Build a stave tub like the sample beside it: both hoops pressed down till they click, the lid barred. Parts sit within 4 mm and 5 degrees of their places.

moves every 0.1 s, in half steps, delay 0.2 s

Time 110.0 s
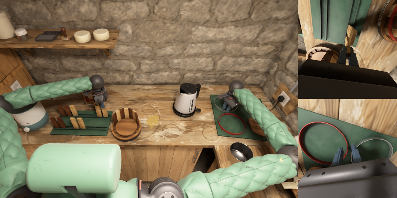C544 R635721451500600500464500593026e641657324 L416707448500600500503500600008e304646389

L498404498500480500500e514458502
L501380496500464500500e518442501
L505368495500454500500e522436499
L516372490500448500500e530436503
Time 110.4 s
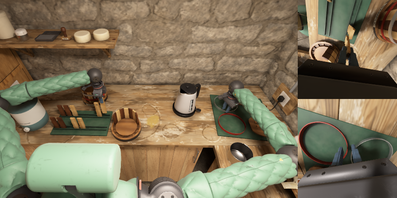C544 R634721451500600500464500593026e641657324 L416692449500600500493500600008e304640388

L548398477500442500500e550438516
L584432464500440500500e570444531
L610466454500444500500e585454541
L621486450500448500500e594460545
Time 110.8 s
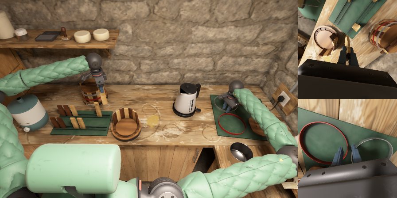C544 R634721451500600500464500593026e641657324 L424669445500600500454500589008e309625388

L617498449500450500500e597466541
L617498449500452498500e599468538
L619496448500452498500e608464535
L619498448500450498500
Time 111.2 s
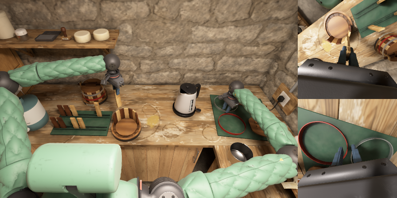C544 R635722451500600500464500593026e641657324 L450666435499600500423499564008e327615395

L615514447500444498500
L600536453500442498500e604482524
L557574468500444498500e570502521
L515606482500448500500e537526524
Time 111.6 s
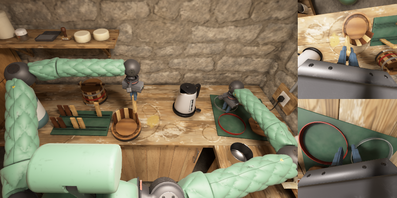C544 R635722451500600500464500593026e641657324 L476669425500600500405500530008e349606401

L485606494500468498500e510544524
L480592497e505546523
L482570497
L488546496
